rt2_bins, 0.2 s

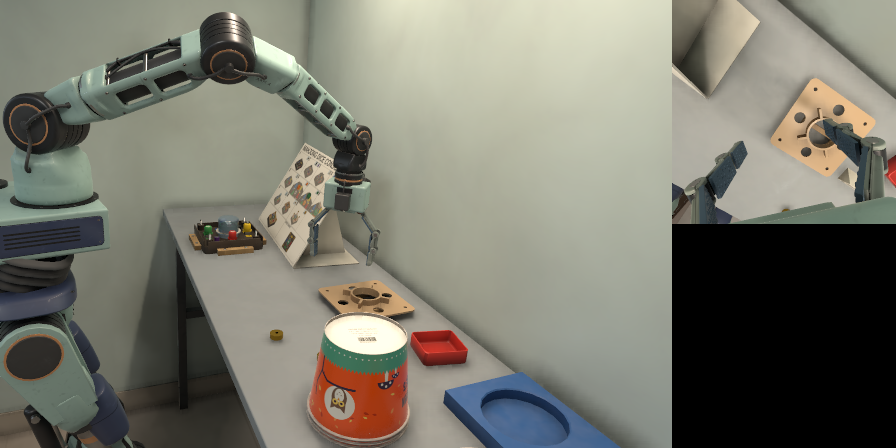R 591 -185 95, 0 1 -100, 63 -78 -1, 124. Base. Camera -119 -1076 543, 58 75 -31, 80 -59 7

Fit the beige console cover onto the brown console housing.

0 134 95 119 128 127 122 26 128 128 128
